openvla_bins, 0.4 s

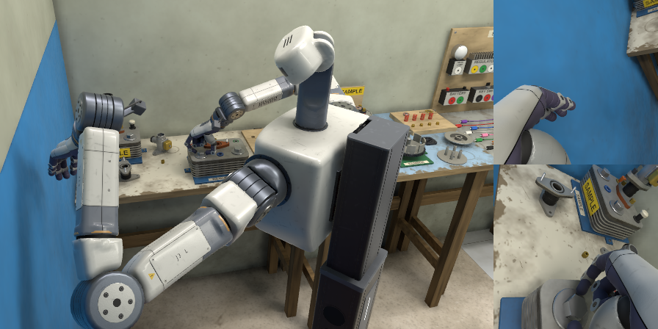R -159 -35 1588, -4 86 52, -96 -18 23, 17, tips 13 25 107, 18 69 108, 7 44 64, -10 42 57, -22 42 52. L -339 35 964, -3 85 52, 79 34 -51, 96, tips 15 12 123, 21 -106 124, 4 -106 125, -13 -107 122, -28 -104 102. Base. Camera 879, 3 -86 -52

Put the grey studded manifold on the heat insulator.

128 117 121 128 128 128 45 130 128 128 128 128 128 128 128 134 128 127 131 128 126 133 128 128 128 128 128 128 255 128 128 128 128 128 128 128 128 128 128 128 128 128 128 128 128 128 128
